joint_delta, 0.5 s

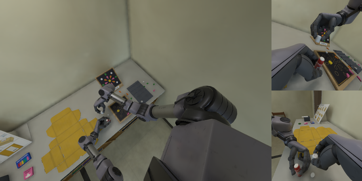R joints 22 -7 75 41 -82 -24, 521 -53 897, -36 45 -82, 79 61 -1, 13, tips 16 32 124, 22 61 125, 5 59 125, -12 43 56, -28 41 51. L joints 21 -6 51 67 -70 -30, 453 -22 818, -44 -76 -47, -86 50 0, 19, tips 14 -27 124, 21 -59 126, 5 -63 125, -12 -43 56, -28 -40 51. Torso joints 569. Base. Head -60 65. Camera 190 -53 1660, 21 -37 -90, -87 -50 0

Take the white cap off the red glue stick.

R485506420478697562487t501516494i499492497m500490495r500499500l500500500 L480545612497456575533t501513500i502481499m500483500r500502509l500502508
